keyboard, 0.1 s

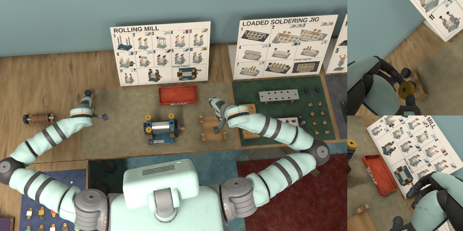R 168 1153 409, 1 100 -1, -43 1 90, 23, tips 13 15 90, 13 64 92, 5 37 62. L -340 1238 450, 0 100 0, 25 0 -97, 10, tips 15 -23 90, 15 -54 91, 6 -38 52. Base. Camera 1364, 0 95 32, 100 -1 0

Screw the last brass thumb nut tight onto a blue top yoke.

R> x1 L> d23 r4 s6 e4 x10
